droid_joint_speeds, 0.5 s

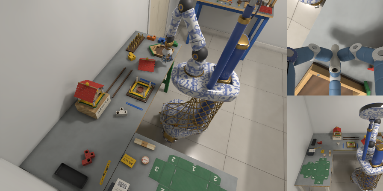R joints 37 32 -4 137 15 11 -46, 291 -202 50, 1 0 -100, 98 -18 1, 8, tips 0 -13 132, 11 6 132, -9 5 132. Torso joints 585. Base. Camera 296 1075 1183, 9 -59 -80, -98 -18 3

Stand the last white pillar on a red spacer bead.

[-0.99, -0.16, -0.31, 0.00, 0.20, 0.23, 0.72, 1.00, 0.000, 0.000, 0.000, 0.000, 0.000, 0.000, 0.000, 0.000, 0.000, 0.000, 0.000, 0.000, 0.000]
